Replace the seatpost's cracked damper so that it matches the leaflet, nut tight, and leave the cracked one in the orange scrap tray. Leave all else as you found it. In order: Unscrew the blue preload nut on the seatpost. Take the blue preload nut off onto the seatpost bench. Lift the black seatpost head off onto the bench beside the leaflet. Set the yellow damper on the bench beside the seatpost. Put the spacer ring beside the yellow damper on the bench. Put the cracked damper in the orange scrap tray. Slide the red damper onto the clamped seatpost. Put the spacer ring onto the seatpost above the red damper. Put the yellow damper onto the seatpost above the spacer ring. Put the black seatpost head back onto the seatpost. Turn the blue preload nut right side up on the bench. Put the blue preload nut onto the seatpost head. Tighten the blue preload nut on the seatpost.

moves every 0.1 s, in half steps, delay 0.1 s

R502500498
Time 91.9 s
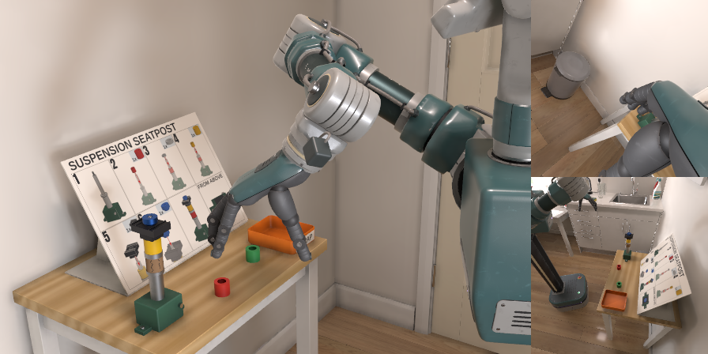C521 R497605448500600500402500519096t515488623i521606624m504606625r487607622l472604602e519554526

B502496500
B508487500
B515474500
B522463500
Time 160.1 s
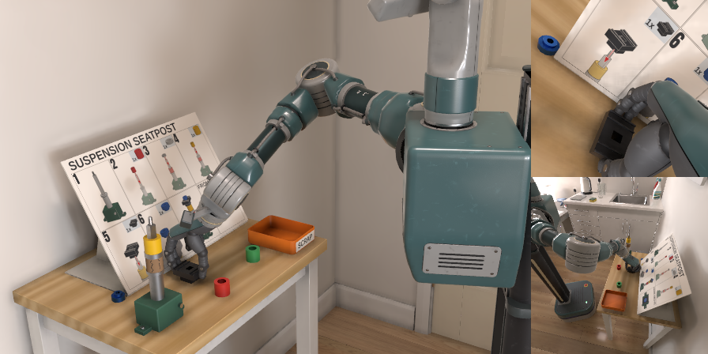C521 R456673563500600500418500557052t515511624i524578625m507578625r490543556l478542551e530588600

Rt500499500i500502500m500502500
Rt500498500i500502500m500502500
Rt500497500i500503500m500503500
Rt500496500i500506500m500506500r500498502l500500503
Rt500499500r500499506l500499503
Rr500499505l501498506
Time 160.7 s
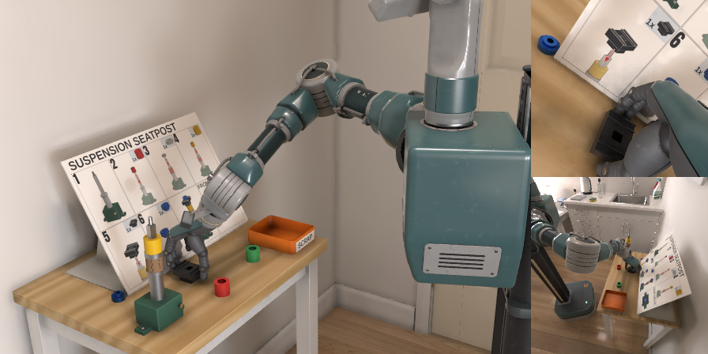C521 R456673563500600500418500557061t515507625i524583625m507583625r490541557l478541551e530588600

Rl501499503
Rr500500502
Rr500500502l500500502
Rr500500502
Rr500500502
Rr500500502l500500502
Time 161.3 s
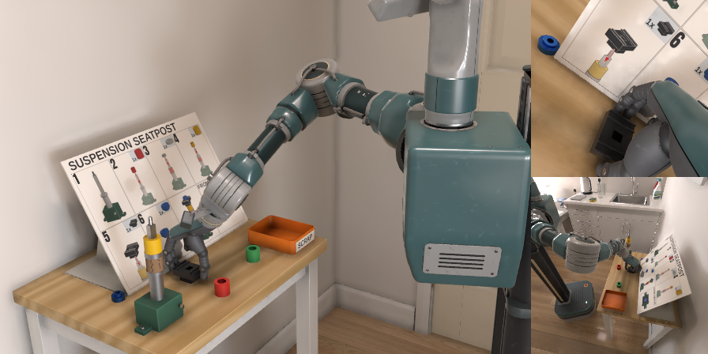C521 R456673563500600500418500557064t515507625i524586625m507586625r490540564l478540558e530588600

R500482498r500500502
R500456498i500499500m499499500l501499501e514478507
R499428488t500506500i500495500m499495500e510468502
R495414474t500510500m500495500e504460498
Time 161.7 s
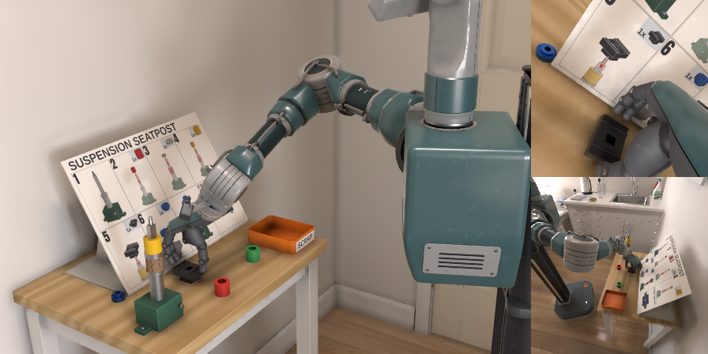C521 R456667563500600500418500557063t515507625i524585625m506586625r490540566l479539559e532586601

R490412455t500504500i500495500m500495500e489456487
R485416441t500503500i500495500m500495500
R481418433t500499500i500499500m500499500
R483420431t500505499i500498500m500498499r500500499
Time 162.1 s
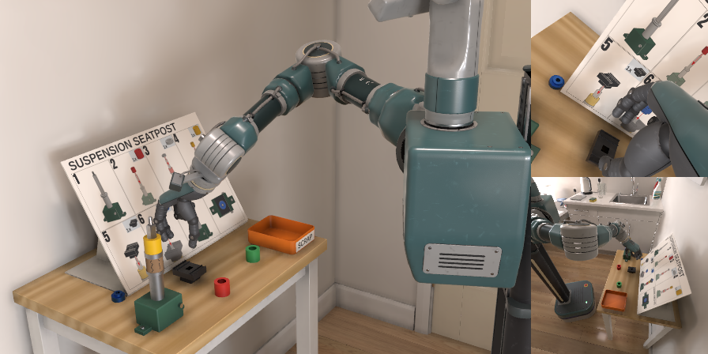C521 R453649553500600500418500557049t515514625i524578625m506579625r490540566l479539559e529577598

R483420431t500502500i500498500m500498500r500500501e466458466
R483420431t500502500m500498500r500501500e466454460
R483420433t500507500i499495500m500495500r500501499l500501499e468456458
R483420433t500502500i500499500m500499500r500501500l500501500e470458457
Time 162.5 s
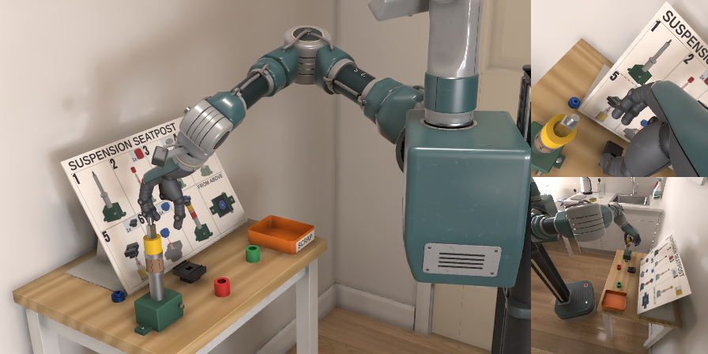C521 R450632538500600500418500557045t515517624i524577625m506577625r490540566l479539559e521568590

R485428437t500499500r500500501l500500501e472462457
R487440443
R492472460i500501500
R495510474
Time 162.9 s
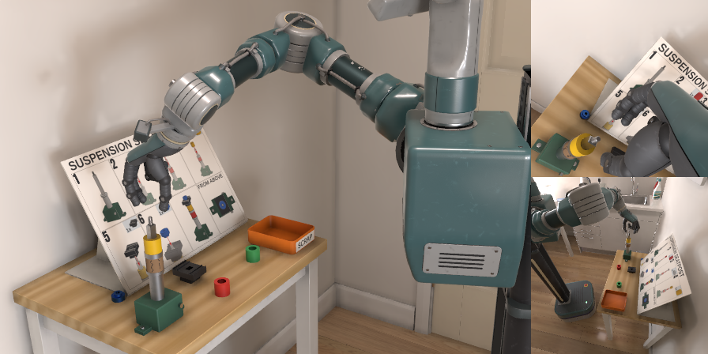C521 R446618525500600501418500557043t515518624i524576625m506576625r490541566l479539560e514559579

R499548488
R500572496
R502576498e486532501
R502568498e488528501
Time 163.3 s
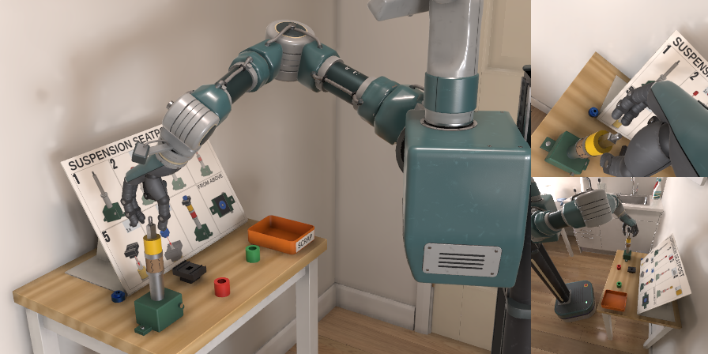C521 R446629524501600500418500557044t515517624i524576625m506576625r490541566l479539560e511563579

R502546498500500502500e492520502
hold
R502502496
hold
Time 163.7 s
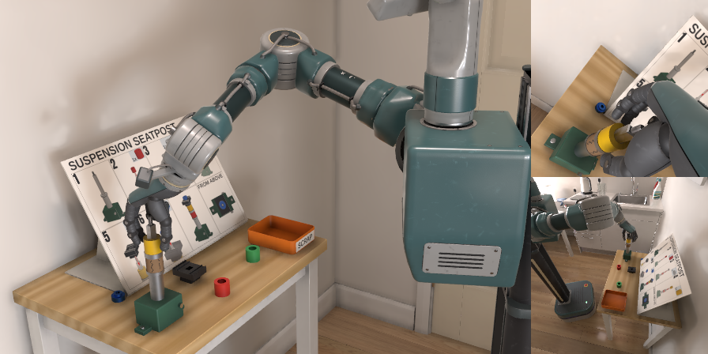C521 R446637524500600500418500557044t515517624i524576625m506576625r490541566l479539560e509567578

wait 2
Rt500504500i500497500m500497500
Rt500505500i500495500m500495500
Rt500505500i500495500
Rt500504500i500495500m500495500
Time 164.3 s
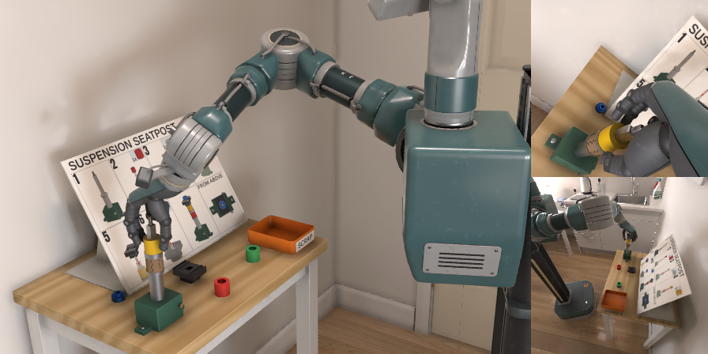C521 R446637524500600500418500557036t515521624i524572625m506572625r490541566l479539560e509567578

Rt500504500i500495500m500495500
Rt500504500i500495500m500495500
Rt500504500i500495500m500495500
Rt500499500i500495500m501500500
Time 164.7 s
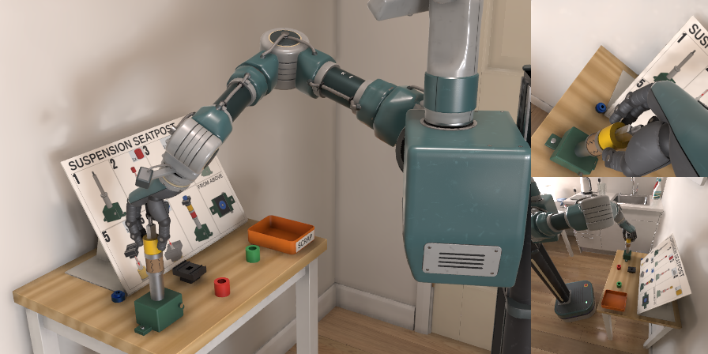C521 R446637524500600500418500557028t515524625i524567625m506568625r490541566l479539560e509567578

Rt500505499i500499499m500499499r500500499l500500499
Rt501511498i499498499m500497499r500500497l500500498
Rt501514497i499497499m499495499l501500497
Rt501509498m500496499r500500497
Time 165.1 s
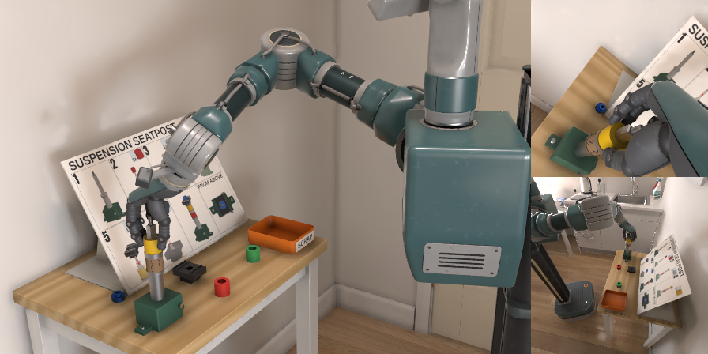C521 R446637524500600500418500557026t515525625i524566625m506567625r490541565l478539559e509567578

R502492498t501509498i499495499m500495498r500500497l501501497
R502466500r500500497
R502436498r500500497l500500498
R502418498r500500497l500500498
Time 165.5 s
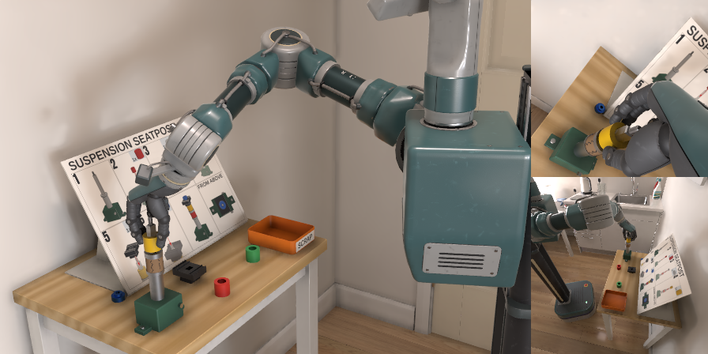C521 R446633524500600500418500557025t516526625i523566625m506566625r490540561l479540555e511564579

R502414500e520460499
R506426506t500509498r500501497l500501498
R513446517
R526484541
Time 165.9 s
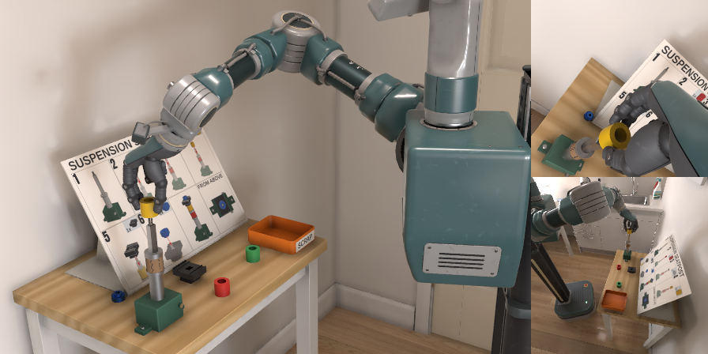C521 R447618525500600500418500557025t515526624i523566625m506566625r490541558l479540553e514558579

R535520562t500510498r499501499l500501499
R539552568
R537574562
R528592543500500498500i500495499r500501499e526544537
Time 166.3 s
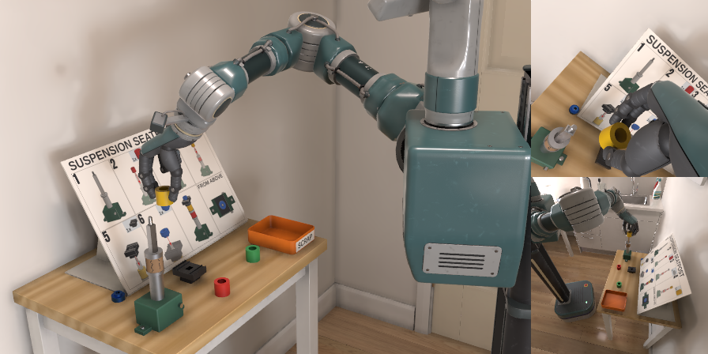C521 R454622539500600500418500557025t515526624i523566625m506567625r490542557l478542552e525565592

R519602525t501511498l500500499e509542522
R510606508t501511497m500494498e492546510
R506608502e482552503
R504608498e478550499
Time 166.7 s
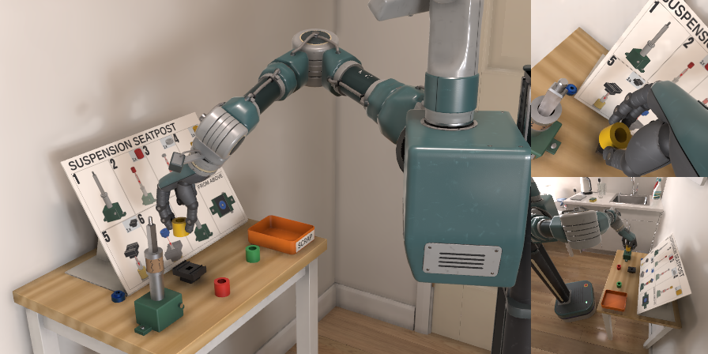C521 R457641544500600500418500557025t515526625i524566625m507567625r490543556l478542551e525572594

R502604498t501512497i499494498e476550493
R502590498t501513497m499493498e478546491
R502570498e484536493
R502536498
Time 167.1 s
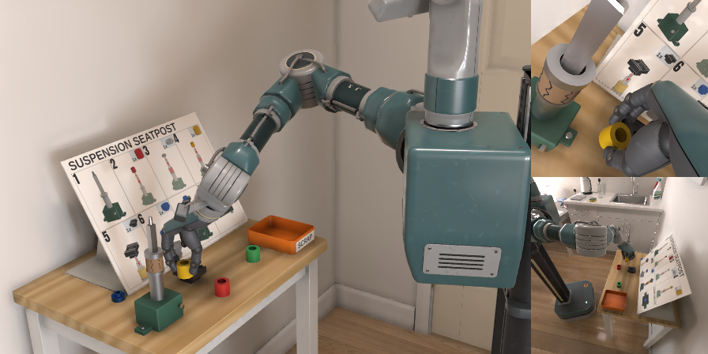C521 R457663544501600500418501557025t515526624i524565625m507566625r490543556l478542551e520582593

R502510498
hold
hold
R500514498
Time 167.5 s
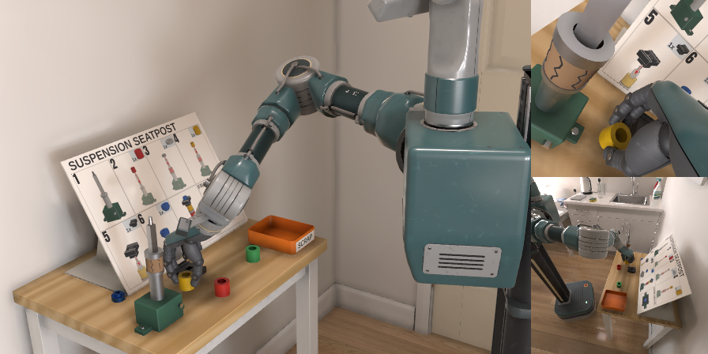C521 R457668544500600500418500557025t515526624i524565625m506566625r490543556l478542551e519584592

R502528496
R502530496
R502520498t501510498i499496499m500495498
R502512498t500503500i500499500m500498500
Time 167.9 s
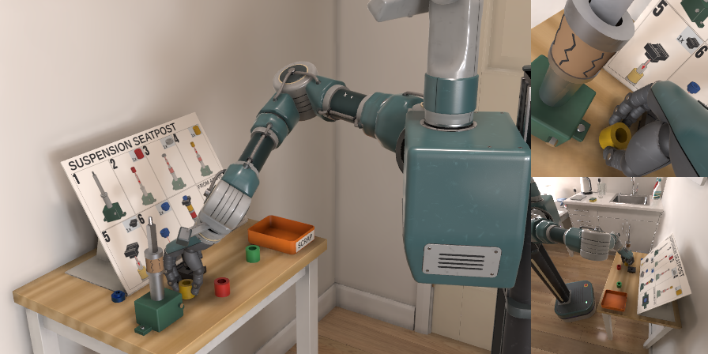C521 R457673544500600500418501557025t515526624i524565625m506566625r490543556l478542551e518587592

Rt500499500i500501500m500501500
Rt500499500m500502500
Rt500499500i500502500m500502500
Rt500498500i500503500m500503500
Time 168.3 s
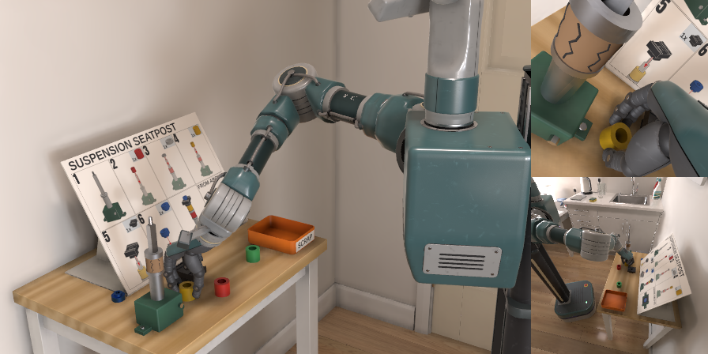C521 R457674543500600500418500557028t514524625i524567625m506568625r490543556l478542551e518588592

R502498498t500495500i500506500m500506500r500499502l500499501
Ri500506500m500506500r500497503
Ri500505500r500498506l500499504
Rr500499504l501499503
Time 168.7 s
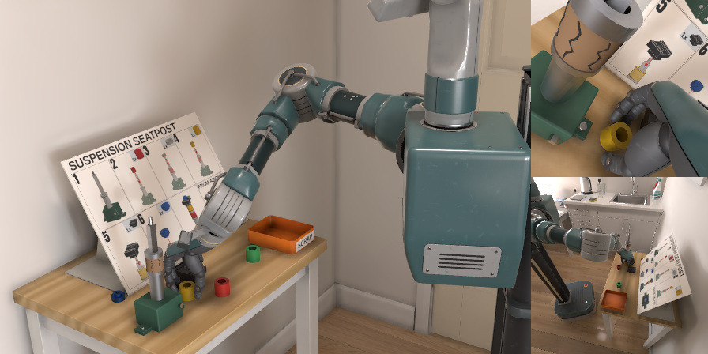C521 R457674544500600500418500557040t514519625i524574625m506575625r490540559l478540552e518588592

Rr500500503l501499506
Rr500500502l501500503
Rr500500502l500500503
Rr500500502
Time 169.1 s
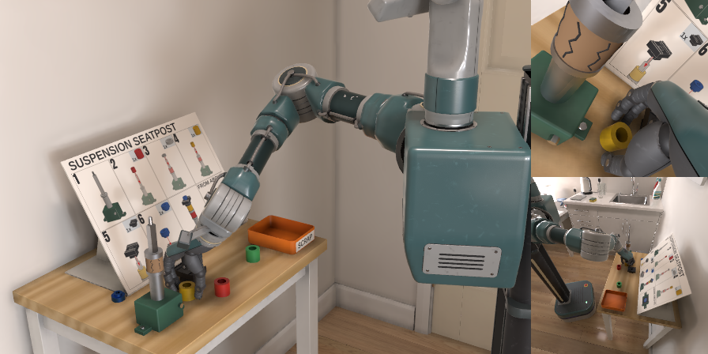C521 R457674544500600500418500557041t514519625i524575625m506575625r490540563l478540557e518588592

Rr500500502l500500502
R502494498r500500502l501500501
R500472498r500500502
R500446496t501498500i500502500m500502500e510468504
R496422490e508456500
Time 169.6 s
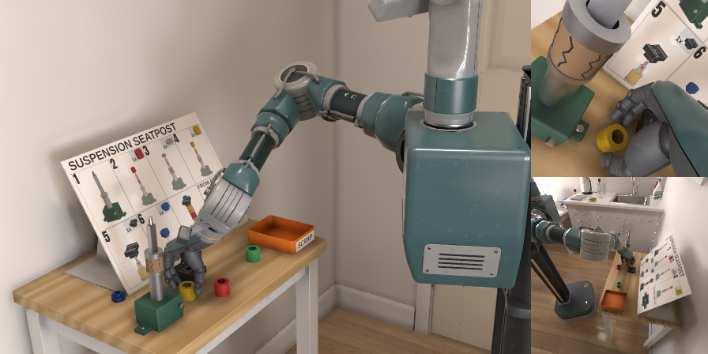C521 R457670544500600500418500557041t514519625i524575625m506575625r490540566l479540559e518587592

R493406484l500499501e508452498
R485402473t500499500e500454492
R482406463e491458484
R478408459e485456475
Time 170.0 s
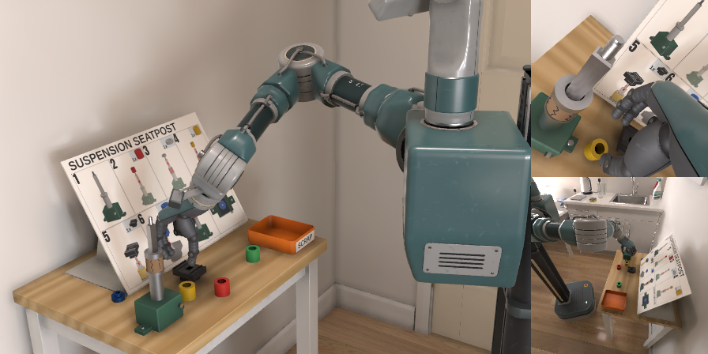C521 R455651540500600500418500557045t515517625i524577625m506577625r490540566l479539560e520577592

R478408459e485456473
R478406459500500502500e487454471
R480408459e487456469
R482412461e487460469
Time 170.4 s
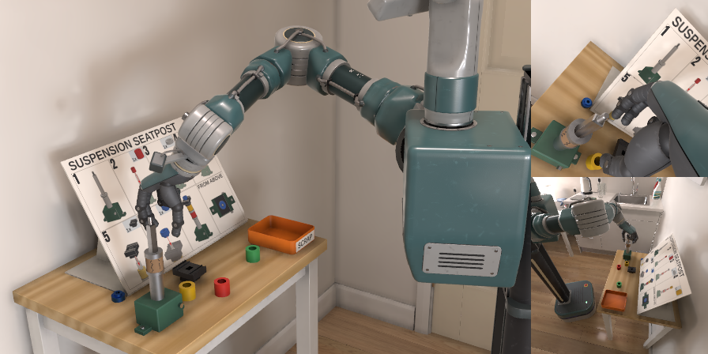C521 R449629530500600500418500557045t515517625i524577625m506577625r490540566l479539560e516565584

R482424465e487466469
R485454473
R491488480
R496530490
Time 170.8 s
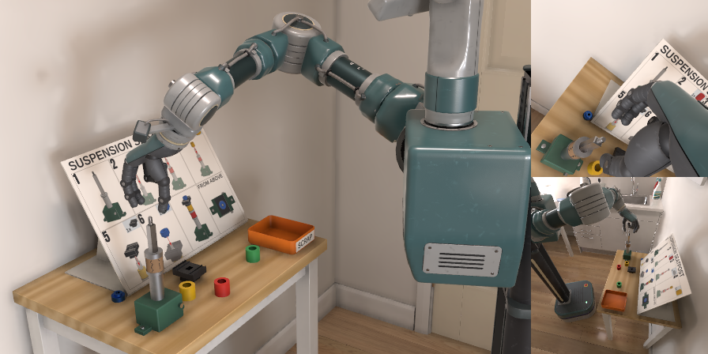C521 R446619525500600500418500557045t515517625i524577625m506577625r490540566l479539560e514560580

R500562494
R502580498
R502582498e484536499
R502574498e486528497
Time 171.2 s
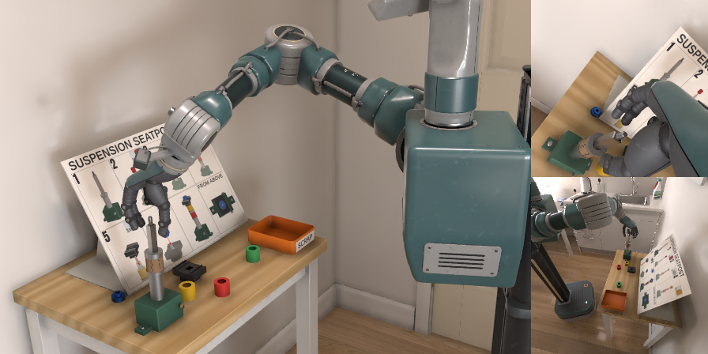C521 R446632524500600500418500557045t515517625i524577625m506577625r490540566l479539560e511565579

R504560498e488528497
R504534498
hold
hold
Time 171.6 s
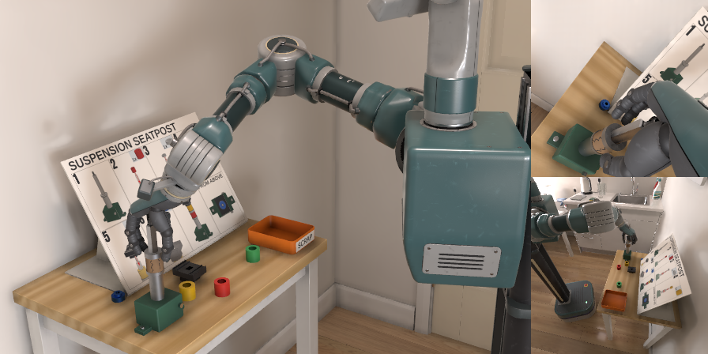C521 R446643524500600500418500557045t515517625i524577625m506577625r490540566l479539560e509570579

Rt500503500i500497500m500497500
Rt500506500i500495500m500495500
R500500498m500495500
Rt500505500i500495500m500495500
Rt500504500i500495500m500495500
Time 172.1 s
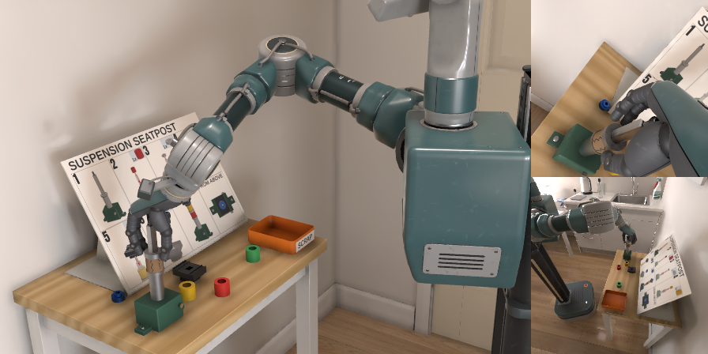C521 R446642524500600500418500557036t515521625i524572625m506572625r490540566l479539560e508570579

Rt500505500i500495500m500495500
Rt500499500i500495500m500495500
Rt500502500i499500500m500499500
Rt500508498i499498499m500498498r500500499l500501499
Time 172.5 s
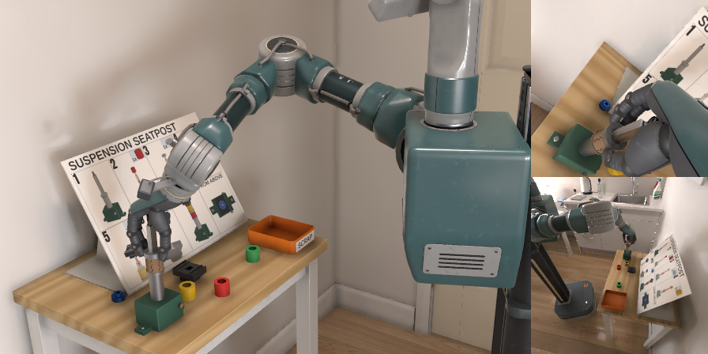C521 R446643524500600500418500557029t515523625i524567626m506567626r490540566l479539560e508571579

Rt501514497i499497499m500497498r500500497l501500497
R502494498t501515497i500494499m500494498l501500497
R502470498r500500497l501501497
R500442498t501513497m500493498r500500497l501500497
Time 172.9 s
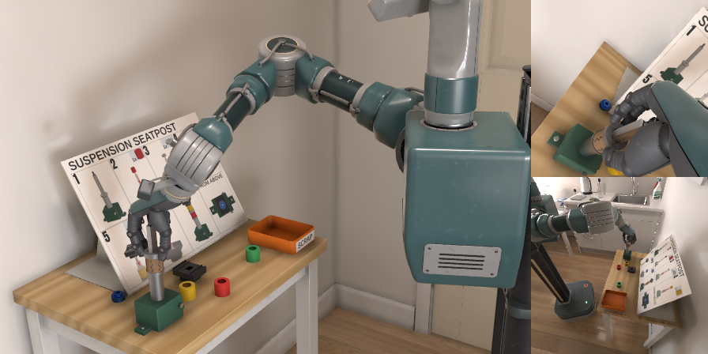C521 R446642524500600500418500557028t515525624i524567625m506568625r490540564l479539558e509570579

R500422498r500500497l501500498
R500416498r500500497l500500498e516460499
R502414500t501512497m500494498r500501497l500500498
R504422504t501511497i499496498m500495498l500500498
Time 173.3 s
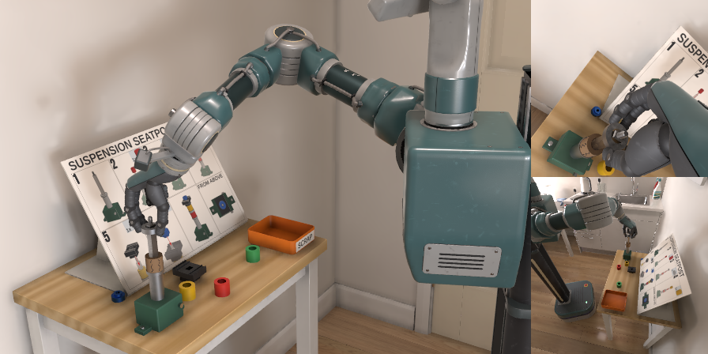C521 R446628524500600500418500557027t515525625i524567625m506567625r490540560l479539555e512564579

R513452519t501509498i499496499r500501498l500501498
R522484537r500501498
R533518556l500501499
R539544566e548526552
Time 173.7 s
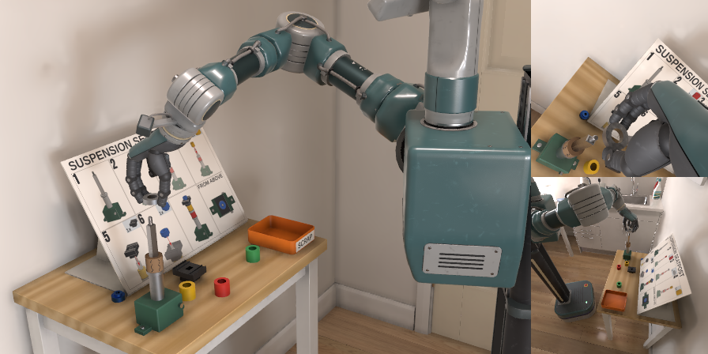C521 R448617529500600500418500557028t516525624i524567625m506567625r490541557l479540552e517560583

R537568560r499501499l500501499e542536548
R532582548e530542537
R521594529e511544523
R511600515t500510498r500501499
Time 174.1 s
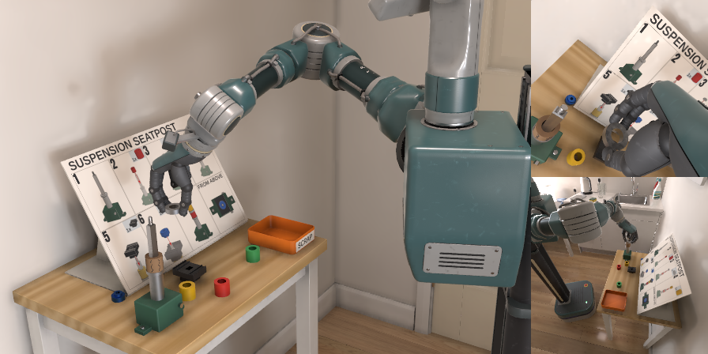C521 R455630542499600500418500557028t516525624i524567625m506567625r490542556l478541551e526567593

R506602504
R504600500
R502584498502500500500t501511498i499495499e480538495
R502566498e484528495
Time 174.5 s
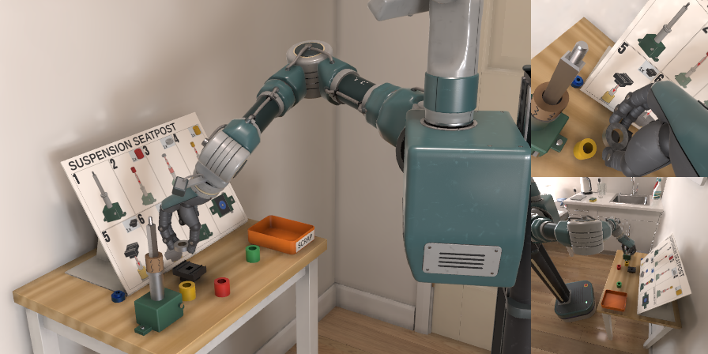C521 R457652544500600500418500557028t515525624i524567625m506567625r490543556l478542551e523578595

R502534498t501512497m499494498e494516500
R502512498
R500498496500500500500
hold
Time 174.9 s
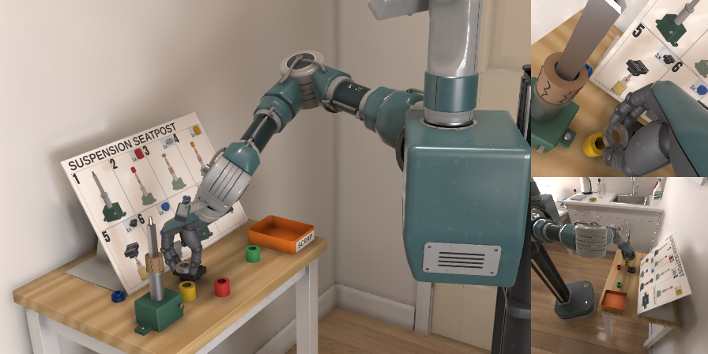C521 R457661544500600500418500557027t515525624i524567626m506567625r490543556l478542551e521582594

hold
R504522498
R504542498
R504546498
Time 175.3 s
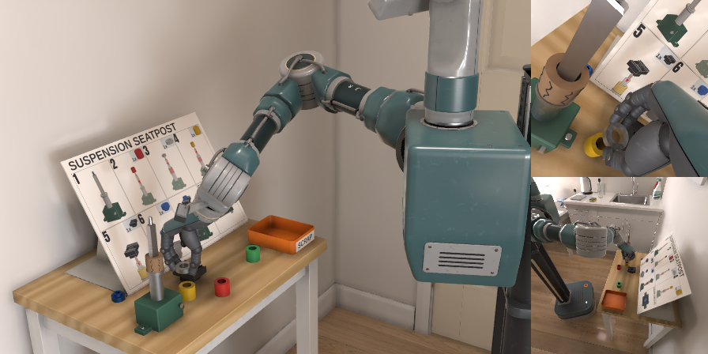C521 R457663544500600500418500557027t515525624i524567626m506567625r490543556l478542551e521582593

R502532498t500509498i500495499m500496499
R502516498t500503500i500498500m500499500
Rt500499500i500501500m500501500
R502500498t500499500i500502500m500501500
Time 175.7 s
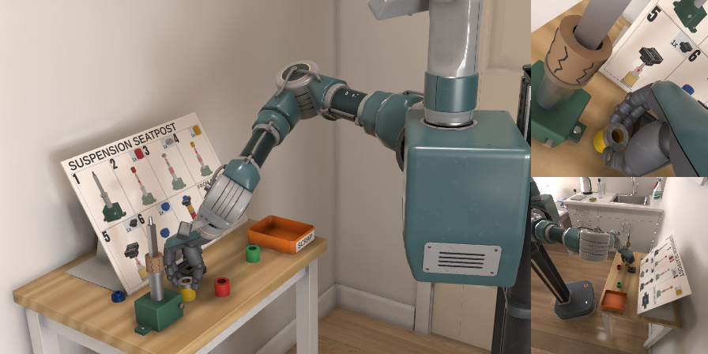C521 R457670544500600500418500557028t515525624i524567626m506568625r490543556l478542551e519587593

Rt500499500i500502500m500502500
R502500498t500498500i500503500m500502500
Rt500495500i500506500m500506500r500499502l500499501
Rr500497503
Rr500498506l501498505
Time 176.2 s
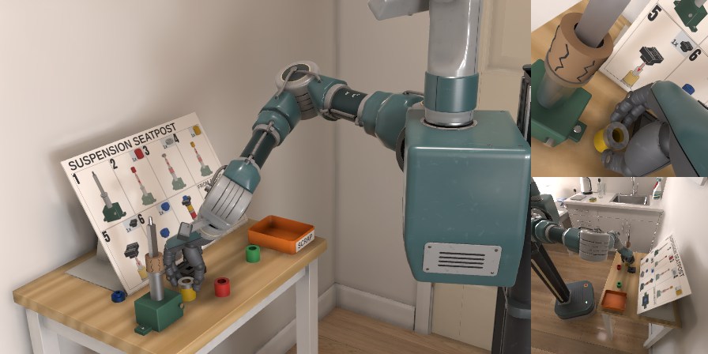C521 R457670544500600500418500557035t515521625i524572626m506572626r490542556l478541551e519587593

Rr500499504l501499504
Rm501500500r500500503
Rr500501504l500500502
hold
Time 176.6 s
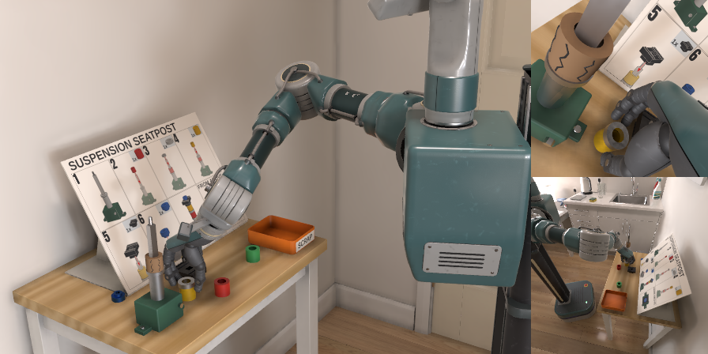C521 R457670544500600500418500557042t515518624i524575626m506575626r490540561l479540555e519587593

Rr500500502l500500502
Rr500500502
R502494498l500500502e498492496
R500472498r500500501
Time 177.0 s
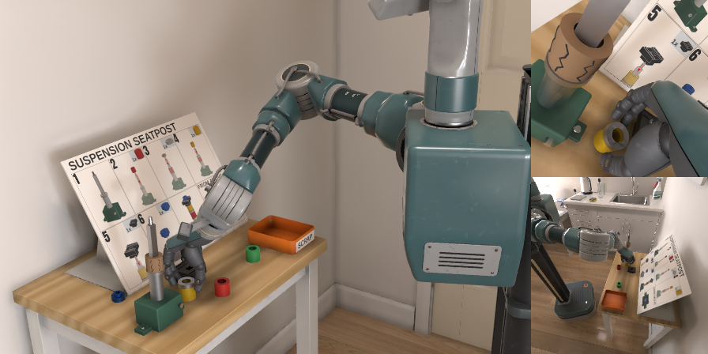C521 R457670544500600500418500557042t515518625i524575626m507575626r490541565l478539558e519586593

R500446494t500499500i500501500m500501500
R497422488l501500501
R491408482e504454496
R483404471e495448486
